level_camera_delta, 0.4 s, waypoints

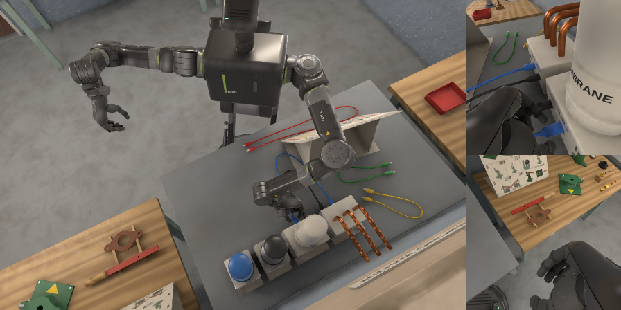R -455 886 548, 45 88 14, -52 39 -76, 28, tips 15 25 124, 21 69 125, 4 68 125, -12 69 122, -28 71 110. L 179 1204 257, 18 87 -46, -90 -5 -44, 15, tips 13 -26 124, 15 -69 125, 6 -44 68, -10 -42 58, -22 -41 53. Base. Camera 2089, -6 91 41, 100 6 0

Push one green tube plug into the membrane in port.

R500500500500500500501t500500500i500500500m500500500r500500500l500500500 L499479502500500500501t501501501i500501500m500500506r500502507l501502506 B500500500
